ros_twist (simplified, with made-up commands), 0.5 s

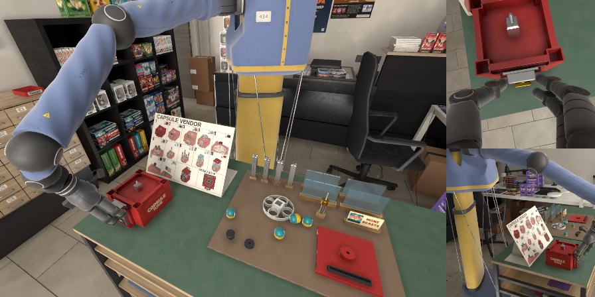R 780 -621 97, -34 20 -92, 63 78 -6, 53, tips 0 -39 177, 15 38 178, -15 36 178. Base. Camera 1244 -208 650, -84 -4 -55, -3 100 -2

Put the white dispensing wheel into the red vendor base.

twist: {linear: {x: 0.009, y: 0.021, z: 0.061}, angular: {x: 0.00, y: 0.00, z: 0.00}}
gripper: {position: 0.051}
thumb: {thumb_x: 0.000, thumb_y: 0.007, thumb_z: -0.001}
index: {index_x: 0.000, index_y: -0.006, index_z: 0.000}
middle: {middle_x: 0.000, middle_y: -0.002, middle_z: 0.000}
cmd_vel: {linear: {x: 0.000, y: 0.000}, angular: {z: 0.000}}
